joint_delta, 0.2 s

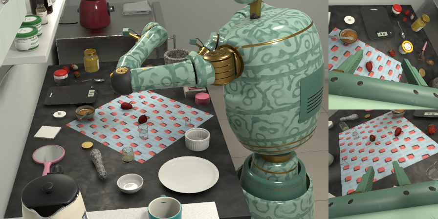R joints 100 39 -106 129 50 -31 -132, 432 32 106, 22 80 -56, 97 -26 0, 44. L joints 95 50 -73 127 84 -113 -56, 575 217 206, 71 9 -70, 25 -96 13, 91. Torso joints 205. Base. Camera -746 1470 1016, 58 -65 -49, -76 -65 -3

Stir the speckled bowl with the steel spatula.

L508500484454545455627497 B500500500
